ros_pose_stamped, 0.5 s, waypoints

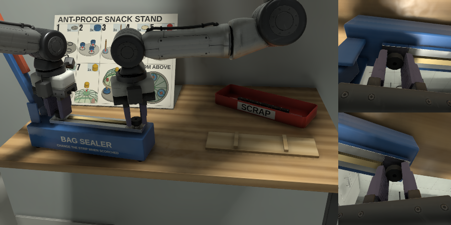R 86 108 101, -1 0 -100, -33 -94 0, 25. L 241 250 100, 0 0 -100, -79 -62 0, 27. Base. Camera -597 407 488, 77 -44 -45, -52 -85 -5
right_pose: {position: {x: 0.0862, y: 0.1083, z: 0.1006}, orientation: {x: 0.986, y: -0.167, z: -0.003, w: 0.001}}
right_gripper: {position: 0.0250}
left_pose: {position: {x: 0.2414, y: 0.2502, z: 0.0999}, orientation: {x: -0.900, y: 0.437, z: 0.001, w: 0.001}}
left_gripper: {position: 0.0266}
base: {forward: 0.0000, left: 0.0000, turn_left: 0.000}

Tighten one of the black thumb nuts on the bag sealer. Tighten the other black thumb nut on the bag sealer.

right_pose: {position: {x: 0.0872, y: 0.1080, z: 0.1005}, orientation: {x: 0.948, y: -0.319, z: -0.001, w: 0.001}}
right_gripper: {position: 0.0400}
left_pose: {position: {x: 0.2413, y: 0.2501, z: 0.1000}, orientation: {x: -0.820, y: 0.572, z: 0.000, w: 0.001}}
left_gripper: {position: 0.0416}
